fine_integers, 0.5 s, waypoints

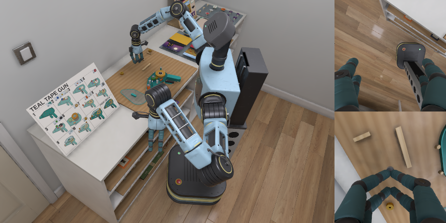R 493 -447 73, 1 -1 -100, -65 76 -1, 0, tips 19 -7 130, 19 8 130, -19 6 130, -19 -5 130. L 302 330 297, 0 0 -100, 0 -100 0, 112, tips 19 66 131, 19 -66 131, -19 -66 131, -19 66 131. Base. Camera 278 882 1064, -1 -66 -75, -100 -5 6
49310,-44730,7256,-10961,29380,-159,0,1876,-729,13032,1857,775,13033,-1857,608,12991,-1857,-498,13022,30239,32959,29719,-31414,-10,46,11170,1857,6610,13105,1857,-6606,13105,-1857,-6606,13105,-1857,6613,13102,0,0,0

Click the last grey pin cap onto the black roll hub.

37586,-38417,8971,-10993,29398,71,7,1870,164,12633,1857,-627,12330,-1857,-667,12314,-1857,873,12338,30284,32943,29707,-31413,-13,32,11170,1857,6610,13105,1857,-6606,13105,-1857,-6606,13105,-1857,6613,13102,-32,-45,-3
